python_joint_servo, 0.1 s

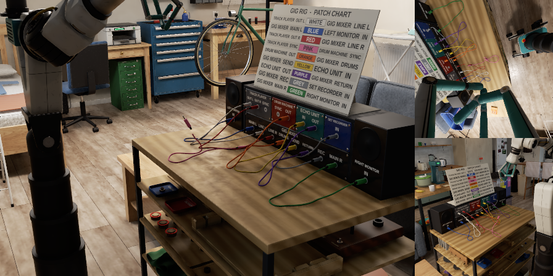R joints 137 48 -86 140 121 -87 -34, 372 -88 420, 31 8 -95, -59 79 -13, 25, tips 0 -8 174, -38 -22 123, -4 2 170. Torso joints 416. Base. Camera -212 -1421 569, 45 84 -31, 88 -48 -2
arm.servo_j([2.386, 0.833, -1.495, 2.444, 2.107, -1.520, -0.590])
arm.gripper.move(0.025)
arm.move_thumb(0.000, -0.008, 0.174)
arm.move_index(-0.038, -0.022, 0.123)
arm.move_middle(-0.004, 0.002, 0.170)
torso.move(0.416)
base.move(0.000, 0.000, 0.000)

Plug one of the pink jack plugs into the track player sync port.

arm.servo_j([2.391, 0.832, -1.494, 2.445, 2.116, -1.518, -0.588])
arm.gripper.move(0.023)
arm.move_index(-0.038, -0.021, 0.123)
